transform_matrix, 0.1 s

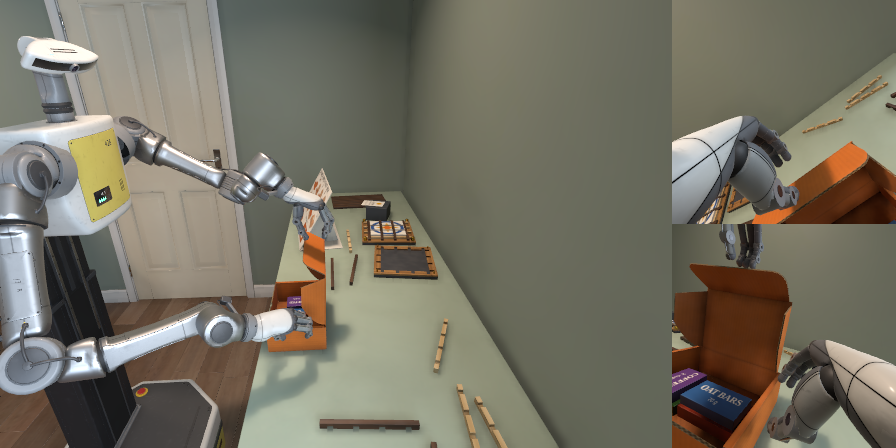R 637 -216 872, 30 49 -82, 92 5 38, 50, tips 13 16 134, 25 82 135, 6 83 135, -12 84 131. L 703 -62 1086, 13 0 -99, -99 2 -13, 36, tips 14 -24 134, 25 -77 136, 6 -77 135, -12 -78 132. Base. Camera 729 -1031 1524, 3 92 -39, 100 -5 -2
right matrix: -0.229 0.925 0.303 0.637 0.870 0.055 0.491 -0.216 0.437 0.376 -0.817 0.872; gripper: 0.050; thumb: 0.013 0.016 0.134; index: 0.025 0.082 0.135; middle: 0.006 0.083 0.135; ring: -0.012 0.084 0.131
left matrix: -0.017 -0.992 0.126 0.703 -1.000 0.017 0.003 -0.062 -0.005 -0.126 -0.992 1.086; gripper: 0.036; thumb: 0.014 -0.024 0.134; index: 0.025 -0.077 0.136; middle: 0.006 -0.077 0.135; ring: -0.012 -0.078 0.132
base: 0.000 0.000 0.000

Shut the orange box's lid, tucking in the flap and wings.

right matrix: -0.228 0.925 0.305 0.636 0.870 0.053 0.491 -0.216 0.437 0.377 -0.816 0.872; gripper: 0.047; thumb: 0.013 0.019 0.134; index: 0.025 0.082 0.136; middle: 0.006 0.082 0.135; ring: -0.012 0.083 0.131
left matrix: -0.003 -0.996 0.093 0.721 -1.000 0.003 0.001 -0.066 -0.001 -0.093 -0.996 1.076; index: 0.024 -0.077 0.136
